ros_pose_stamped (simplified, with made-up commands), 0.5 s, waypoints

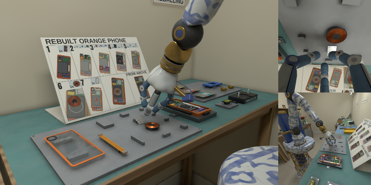R 484 131 50, 45 15 -88, 12 96 23, 22, tips 0 -20 146, 16 9 146, -16 9 146. Camera -64 429 265, 87 -42 -26, -43 -90 0
pose: {position: {x: 0.4838, y: 0.1306, z: 0.0501}, orientation: {x: 0.088, y: 0.965, z: 0.100, w: 0.227}}
gripper: {position: 0.0218}
thumb: {thumb_x: 0.0000, thumb_y: -0.0195, thumb_z: 0.1463}
index: {index_x: 0.0162, index_y: 0.0089, index_z: 0.1460}
middle: {middle_x: -0.0162, middle_y: 0.0091, middle_z: 0.1457}

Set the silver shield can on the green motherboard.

pose: {position: {x: 0.4814, y: 0.1539, z: 0.0368}, orientation: {x: 0.109, y: 0.955, z: 0.097, w: 0.258}}
gripper: {position: 0.0251}
thumb: {thumb_x: 0.0000, thumb_y: -0.0204, thumb_z: 0.1467}
index: {index_x: 0.0181, index_y: 0.0102, index_z: 0.1467}
middle: {middle_x: -0.0180, middle_y: 0.0103, middle_z: 0.1464}
